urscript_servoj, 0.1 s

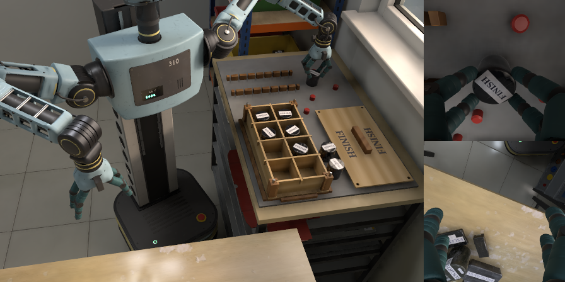R joints -4 122 13 126 -60 78 127, 363 -303 207, 0 0 -100, 0 100 0, 112, tips 19 -66 131, 19 66 131, -19 66 131, -19 -66 131. L joints 56 129 -91 89 -66 63 20, 117 684 68, 0 0 -100, 39 92 0, 37, tips 19 26 131, 19 -26 131, -19 -26 131, -19 25 131. Torso joints 642. Base. Camera 956 -366 980, -58 38 -72, 53 85 2
servoj([-0.0735, 2.1227, 0.2227, 2.1931, -1.0409, 1.3587, 2.2184]) # right
rq_move(0) # right
set_thumb([0.019, -0.066, 0.131]) # right
set_index([0.019, 0.066, 0.131]) # right
set_middle([-0.019, 0.066, 0.131]) # right
set_ring([-0.019, -0.066, 0.131]) # right
servoj([0.9762, 2.2591, -1.5956, 1.5547, -1.1481, 1.1066, 0.3567]) # left
rq_move(171) # left
set_thumb([0.019, 0.026, 0.131]) # left
set_index([0.019, -0.026, 0.131]) # left
set_middle([-0.019, -0.026, 0.131]) # left
set_ring([-0.019, 0.025, 0.131]) # left
set_torso([0.642])
set_base([0.000, 0.000, 0.0000])

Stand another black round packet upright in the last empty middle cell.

servoj([-0.0726, 2.1218, 0.2216, 2.1932, -1.0415, 1.3589, 2.2180]) # right
servoj([0.9558, 2.3002, -1.5241, 1.5695, -1.1348, 1.1679, 0.3563]) # left
rq_move(209) # left
set_thumb([0.019, 0.019, 0.129]) # left
set_index([0.019, -0.015, 0.128]) # left
set_middle([-0.019, -0.016, 0.129]) # left
set_ring([-0.019, 0.013, 0.128]) # left
